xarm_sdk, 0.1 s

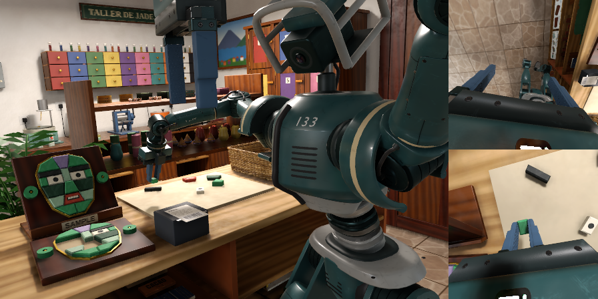R 325 -622 105, 12 -33 -94, -94 -33 0, 20. L 408 252 423, 0 0 -100, 0 -100 0, 110. Base. Camera 522 657 438, -35 -92 -19, -93 36 -5
right.set_servo_cartesian([324.8, -622.2, 104.7, -179.9, -20.2, -70.6])
right.set_gripper_position(155)
left.set_servo_cartesian([408.4, 252.4, 423.2, -180.0, 0.0, 0.1])
left.set_gripper_position(850)
base.move(0.0, 0.0, 0.0)

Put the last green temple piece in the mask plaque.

right.set_servo_cartesian([363.9, -586.1, 104.2, -179.8, -20.2, -71.5])
right.set_gripper_position(2)
left.set_servo_cartesian([408.5, 252.5, 423.1, -180.0, 0.0, 0.1])
base.move(0.0, 0.3, 0.0)
